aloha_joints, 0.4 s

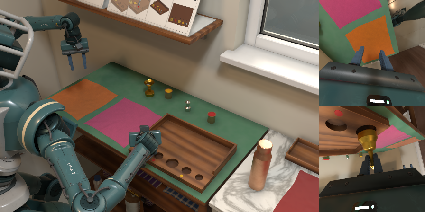R joints 108 116 -116 129 119 -41 -50, 357 -333 100, 60 60 -53, -71 71 0, 11. L joints 108 31 -85 99 -73 101 -58, 430 101 210, 0 0 -100, -78 62 0, 44. Torso joints 276. Base. Camera -374 -1018 983, 62 51 -60, 63 -78 -2
[1.878, 0.543, -1.492, 1.734, -1.272, 1.755, -1.010, 0.40, 1.888, 2.026, -2.018, 2.248, 2.069, -0.724, -0.872, 0.10, 0.276, 0.000, 0.000, 0.000]

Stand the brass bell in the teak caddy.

[1.878, 0.543, -1.492, 1.734, -1.272, 1.755, -1.009, 0.40, 1.884, 2.029, -2.054, 2.238, 2.075, -0.702, -0.911, 0.00, 0.277, 0.000, 0.000, 0.000]
